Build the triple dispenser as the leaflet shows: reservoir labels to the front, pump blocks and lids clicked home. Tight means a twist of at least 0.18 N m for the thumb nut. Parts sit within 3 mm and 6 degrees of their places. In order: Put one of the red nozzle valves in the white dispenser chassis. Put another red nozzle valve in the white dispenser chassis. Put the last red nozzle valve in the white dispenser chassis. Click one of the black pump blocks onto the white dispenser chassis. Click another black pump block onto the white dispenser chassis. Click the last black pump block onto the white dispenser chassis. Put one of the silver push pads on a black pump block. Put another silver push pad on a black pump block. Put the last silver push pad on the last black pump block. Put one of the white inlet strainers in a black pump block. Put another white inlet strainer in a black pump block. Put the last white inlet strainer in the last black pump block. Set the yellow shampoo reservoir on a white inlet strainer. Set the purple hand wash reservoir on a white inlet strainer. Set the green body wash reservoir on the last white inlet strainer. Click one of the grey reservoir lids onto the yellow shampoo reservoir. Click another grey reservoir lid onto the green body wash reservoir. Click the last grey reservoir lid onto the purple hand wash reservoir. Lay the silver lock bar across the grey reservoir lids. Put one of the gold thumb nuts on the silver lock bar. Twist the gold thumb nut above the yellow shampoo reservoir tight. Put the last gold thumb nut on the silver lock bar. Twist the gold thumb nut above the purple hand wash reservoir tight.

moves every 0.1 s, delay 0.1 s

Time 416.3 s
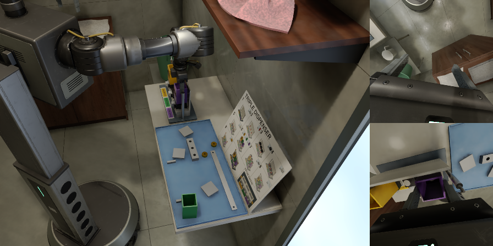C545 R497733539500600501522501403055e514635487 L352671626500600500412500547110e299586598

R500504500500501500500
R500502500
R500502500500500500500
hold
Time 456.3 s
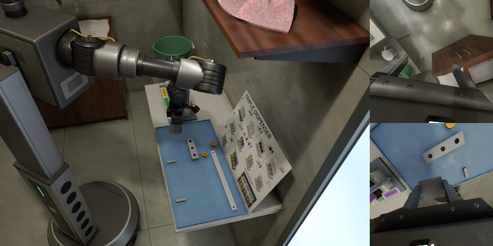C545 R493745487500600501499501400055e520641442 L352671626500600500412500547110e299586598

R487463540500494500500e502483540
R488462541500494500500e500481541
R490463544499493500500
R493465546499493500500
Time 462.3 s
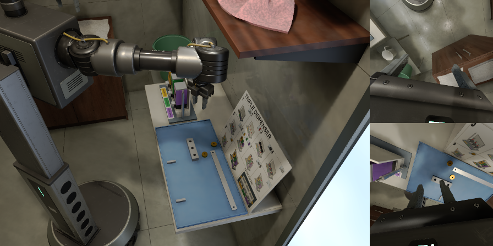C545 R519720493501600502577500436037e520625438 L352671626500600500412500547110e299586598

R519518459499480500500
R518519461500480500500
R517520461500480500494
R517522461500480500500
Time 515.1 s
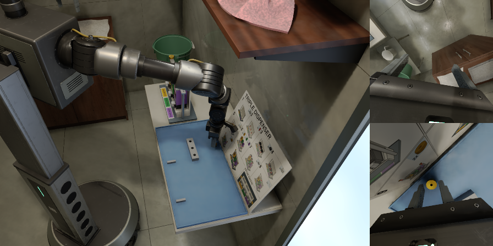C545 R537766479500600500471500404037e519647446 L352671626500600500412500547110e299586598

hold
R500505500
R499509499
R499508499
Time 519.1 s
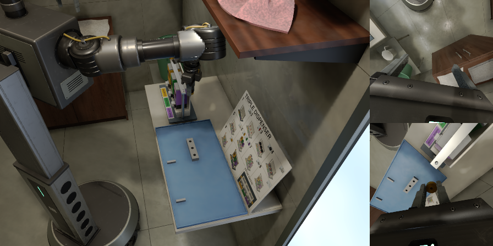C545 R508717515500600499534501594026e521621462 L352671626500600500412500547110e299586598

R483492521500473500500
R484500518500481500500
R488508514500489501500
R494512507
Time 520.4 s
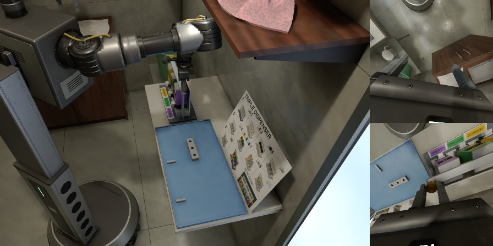C545 R500719525500600499498501600026e518621475 L352671626500600500412500547110e299586598

R497500500
R498501500
R499503500
R500505500
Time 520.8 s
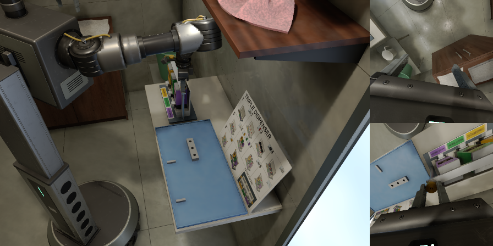C545 R500719524500600499498501600026e518621475 L352671626500600500412500547110e299586598

R500506500
R500506500
R500504499
hold
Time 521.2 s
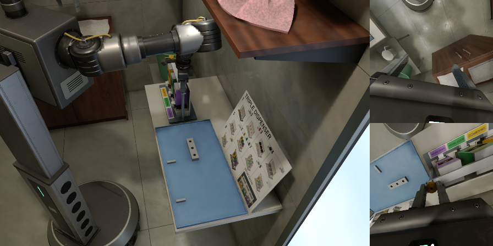C545 R500722525500600499498501600026e518623476 L353671626500600500412500547110e299586598

R500501500
hold
hold
R500501500501523500500e500500499
R500501500500547500500
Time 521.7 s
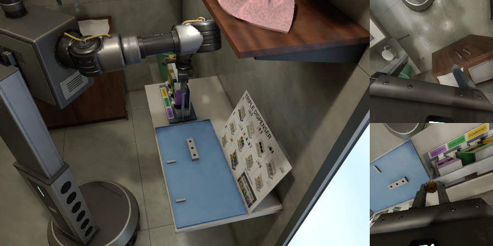C545 R499722524500600499498501600026e518623476 L352671626500600500412500547110e299586598

R500501500500559500500
R501501500500559500500
R501501500500560500500e501506497
R501501500500559500500
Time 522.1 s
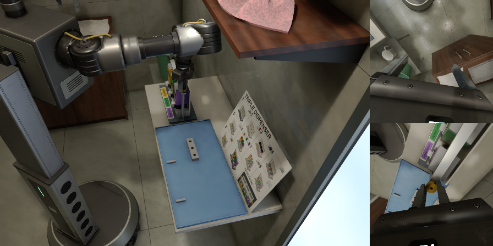C545 R500722525500600499566501575026e519625475 L352671626500600500412500547110e299586598

R501501500500559500500
R501501500500559500500e501505497
R501501499500560500500
R501501499500559500500
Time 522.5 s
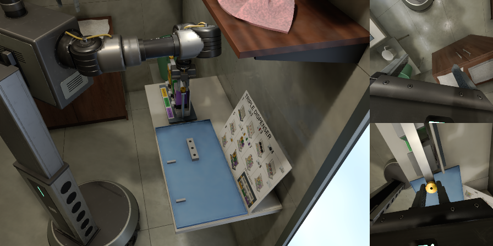C545 R500722525499600500599501511026e519627473 L352671626500600500412500547110e299586598

R501501499500560500500e501504497
R501501499500559500500
R501501499500560500500
R501501499500559500500
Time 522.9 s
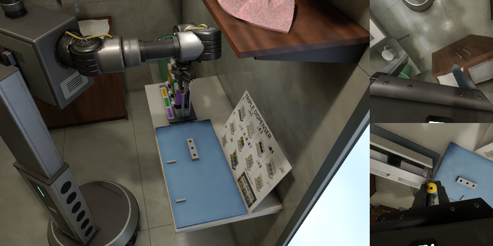C545 R500722525499600500566501425025e519629472 L352671626500600500412500547110e299586598

R501501499500559500500e500503499 Le499500500
R500501499500559500500
R500502499500560500500e500500501
R500502499500560500500e500497502
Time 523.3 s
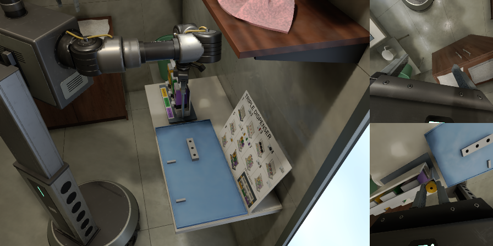C545 R500722524500600501487501401025e519631472 L352671626500600500412500547110e299586598

R500502499500560500500
R500502499500559500500
R500502499500558500500e500504499
R499502499500559500500e499495503 Le501499501
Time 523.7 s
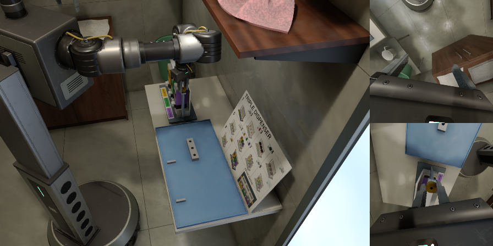C545 R500722524501600500416501445025e519631472 L352671626500600500412500547110e299586598

R499502499500559500500
R499502499500559500500e500500502
R499502499500559500500
R499502500500556500500
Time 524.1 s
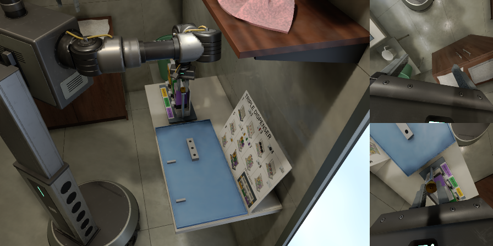C545 R500722524501600500401501516025e519630472 L352671626500600500412500547110e299586598

R499502500500535500500
R499502499500514500500
hold
hold
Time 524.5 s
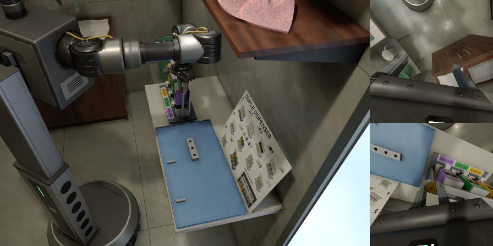C545 R500722524501600500430501572025e519631472 L352671625500600500412500547110e299586598

R500500500500500500500
hold
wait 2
R500500500500500500511
hold
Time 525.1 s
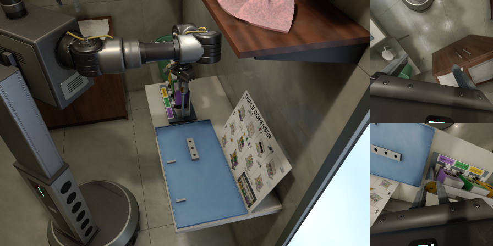C545 R500722524501600500431501572025e519631472 L352671626500600500412500547110e299586598

R500501499500499500500
hold
R499501500500498501500
R500499501500481501500
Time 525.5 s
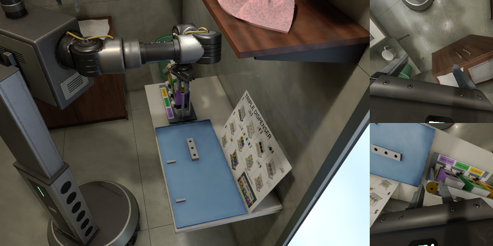C545 R500723524501600500430501572036e519631472 L352671626500600500412500547110e299586598

R501498501500458500500
R501497500500443500500
R500499500500439500500e500493502
R500500500500440500500
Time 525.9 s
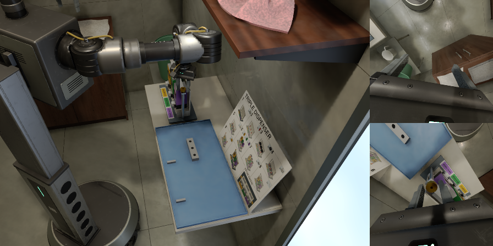C545 R500722524500600500402500519036e519631472 L352671626500600500412500547110e299586598

R500500500500439499500
R500500500500439500500
R500500500500440500500e500495501
R500500500500440500500
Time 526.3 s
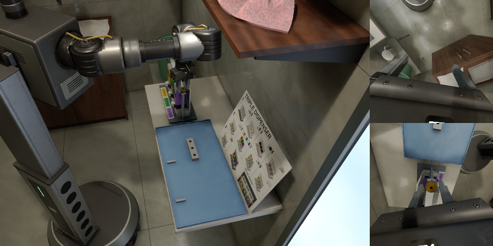C545 R500722524500600500422500437036e519629473 L352671626500600500412500547110e299586598

R500499500500439500500
R500500500500439500500e500494501
R500500500501439500500
R499500500500440500500
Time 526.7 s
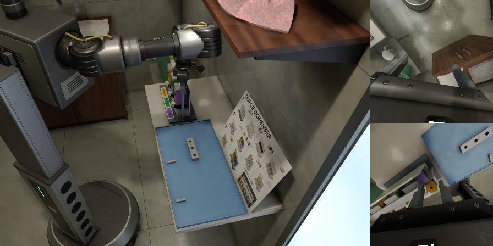C545 R500722525500600500488500401036e519627473 L352671626500600500412500547110e299586598

R499499500500439500500e499493503
R500500500500439500500
R501500499500439500500
R500500499500440500500
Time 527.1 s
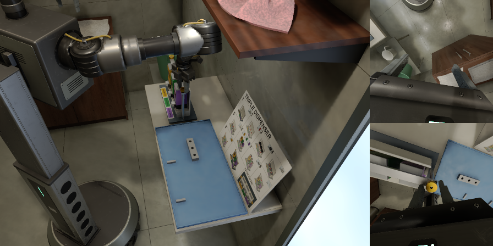C545 R500722525500600500568501427036e519624474 L352671626500600500412500547110e299586598

R500499500500440500500e499493503
R500500500500439500500
R500500500500439500500
R499500500500439500500
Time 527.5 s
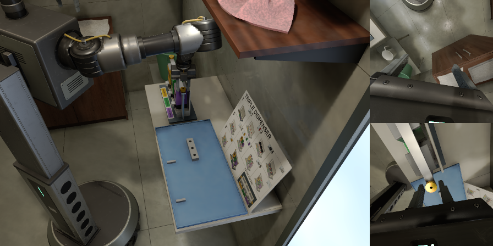C545 R500722524500600500600500504036e518622475 L352671626500600500412500547110e299586598

R500499500500439500500e500502500
R500500500500440500500
R500500499500439500500
R500500499500439500500
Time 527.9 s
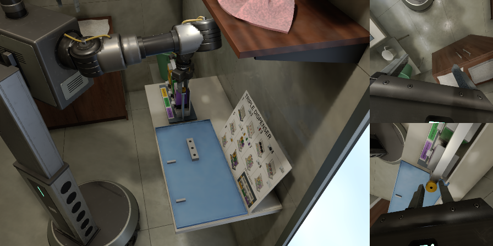C545 R500722524500600499552501585036e518622476 L352671626500600500412500547110e299586598

R500500500500441500479e499492502
R500500500500459500500
R500500500500482500500
hold
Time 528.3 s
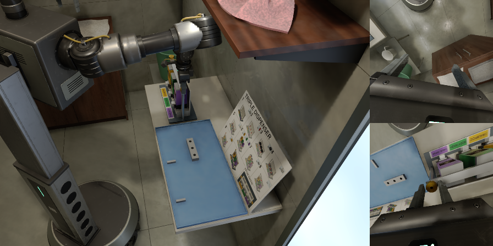C545 R500722524500600500486500599027e518620476 L352671626500600500412500547110e299587598

hold
hold
R500500500500502500500
R500500500500520500500
R500500500500543500500
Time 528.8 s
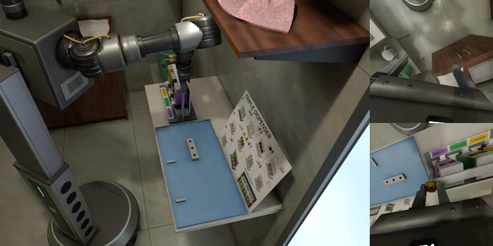C545 R500722524500600500485500599026e518620476 L352671626500600500412500547110e299587598

R500500500500557500500
R500500500500560500500e501505498
R500500499500561500500
R500500499500562500500
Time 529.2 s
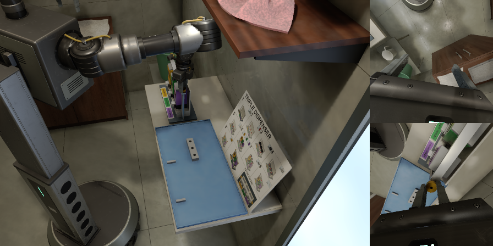C545 R500722524500600500554500584025e518622475 L352671626500600500412500547110e299586598

R500500499500562501500e501505496
R500500500500561500500
R500500500500560500500
R500500500500561500500
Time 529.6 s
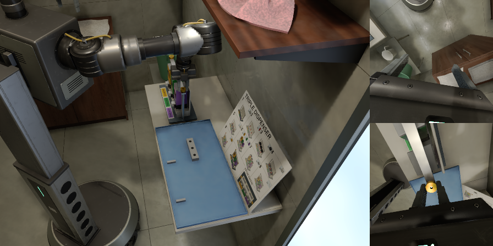C545 R500722525500600500600500501025e519624474 L352671626500600500412500547110e299586598

R500500500500561500500e501504498 Le499500500
R500500500500561500500
R500500500500560500500
R500500500500561500500e501504498
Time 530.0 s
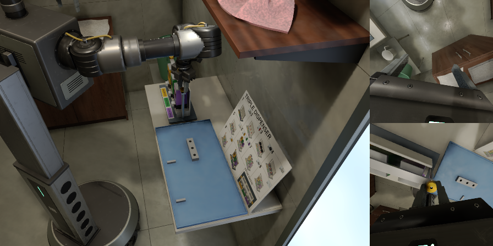C545 R500722525500600500565500424025e519627473 L352671626500600500412500547110e299586598

R500500500500561500500
R500500500500561500500
R500500500500561500500e501504499
R500500500500561500500
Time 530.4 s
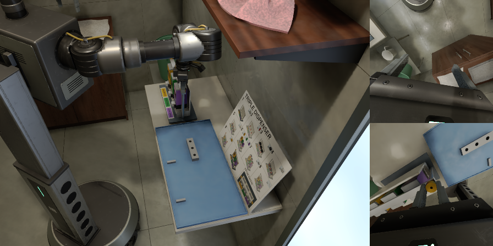C545 R500722524500600500483500402025e519629472 L352671626500600500412500547110e299586598

R500500500500560500500
R500500500500561500500e500503500
R500500500500561500500e500496502
R500500500500560500500e500494503
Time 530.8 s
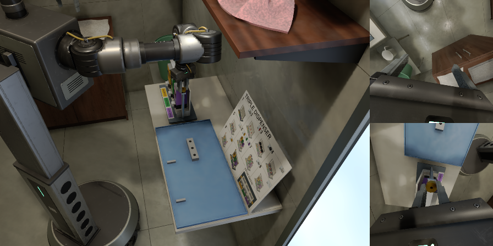C545 R500722524500600500414500449025e519631472 L353670626500600500412500547110e299586598

R500500500500561500500
R500500500500561500500
R500500500500561500500e500504501
R500500500500559500500
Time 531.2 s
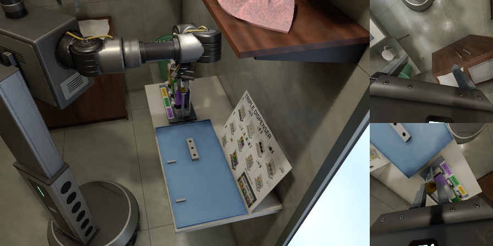C545 R500722524500600500403500524025e519630472 L352671626500600500412500547110e299586598

R500500500500541500500
R500500500500519500500
hold
hold
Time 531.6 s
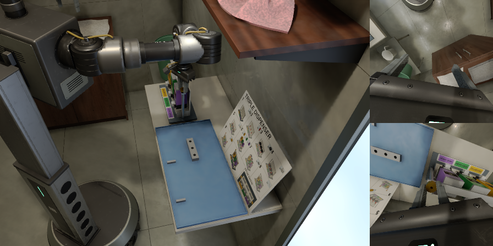C545 R500722524500600500433500574025e519631472 L352671626500600500412500547110e299586598

R500500500500500500511
hold
hold
hold
R500500499500498500500
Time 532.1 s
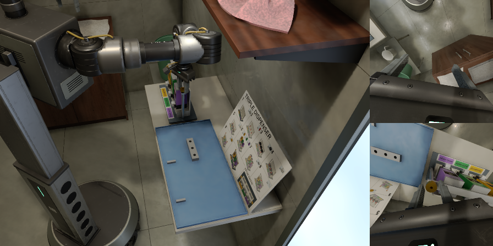C545 R500722525500600500433500574036e519632472 L352671626500600500412500547110e299586598

R500499499500480500500
R500498500500457500500e500494501
R500498500500443500500
R500499500500439500500
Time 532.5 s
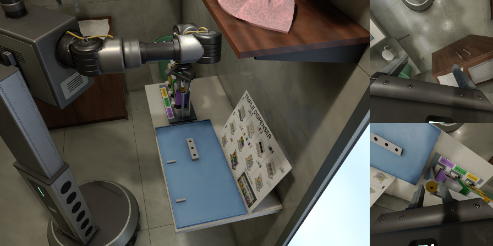C545 R500722524500600500414500551036e519631472 L352671626500600500412500547110e299586598

R500499500500439500500e500495501
R500500500500439500500
R500500500500440500500
R500500500500440500500e501493501
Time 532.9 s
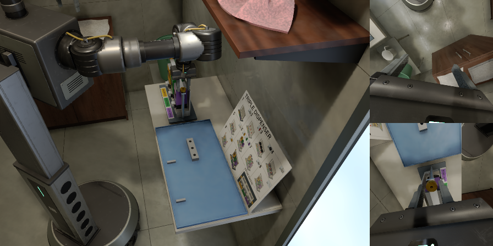C545 R500722524500600500406500467036e519629473 L352671626500600500412500547110e299586598

R500499500500439500500
R499500500500439499500
R499500500500439500500
R500500500500439500500e500493501
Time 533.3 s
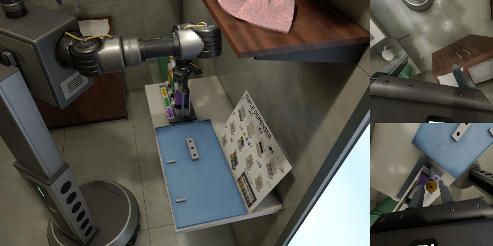C545 R500722524500600500464500407036e519627473 L352671626500600500412500547110e299586598

R501500500501439500500
R500500500501440500500
R500499499500440500500
R500499500500440500500e499493503
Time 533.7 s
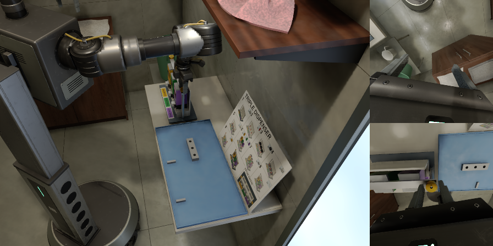C545 R500722525500600501549501413036e519625473 L352671626500600500412500547110e299586598

R500500500500439500500
R500500500500439500500
R499500500500440500500
R499500500500439500500
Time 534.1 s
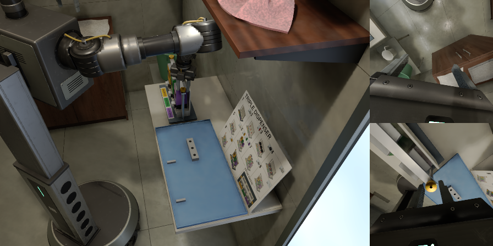C545 R500722524499600500598501481036e519623475 L352671626500600500412500547110e299586598

R500500499500439500500
R501500499500439500500
R500499500500439500500
R500500500500440500500
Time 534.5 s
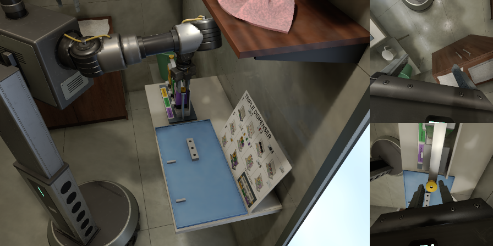C545 R500722524500600499577501564036e518621476 L352671626500600500412500547110e299586598

R500500500500440500500
R500500500500441500479
R500500500500459500500
R500500500500482500500
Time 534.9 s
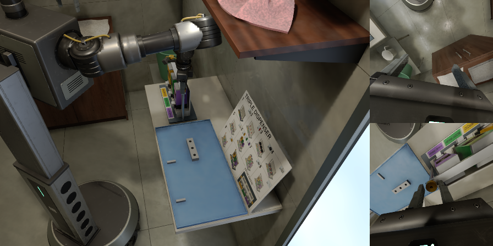C545 R500722524500600499502501600035e518620476 L352671626500600500412500547110e299586598

hold
R500500500500501500500
R500500500500520500500
R500500500500543500500
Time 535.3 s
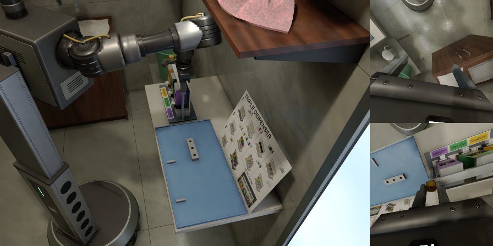C545 R500722524500600499486501599026e518620477 L352671626500600500412500547110e299586598

R500500500500557500500e502504496
R500500500500560500500
R500500500500561500500
R500500500500561500500
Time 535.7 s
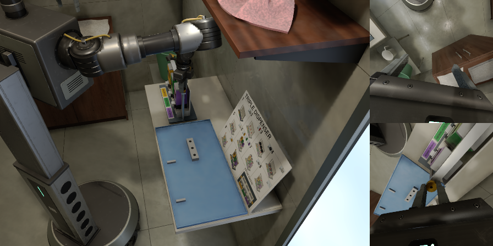C545 R500722524500600499555501584025e518622476 L352671626500600500412500547110e299586598

R500500500500561500500e501504497
R500500500500561500500
R500500500500561500500
R500500500500561500500
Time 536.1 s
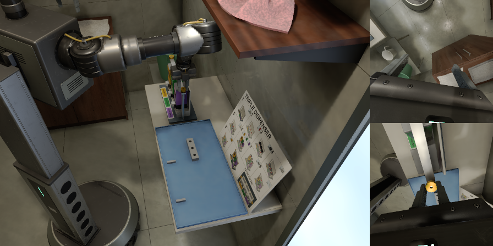C545 R500722524499600500599501512025e519624474 L352671626500600500412500547110e299587598

R500500500500561500500e501502498
R500500500500561500500
R500500500500562500500
R500500500500562500500
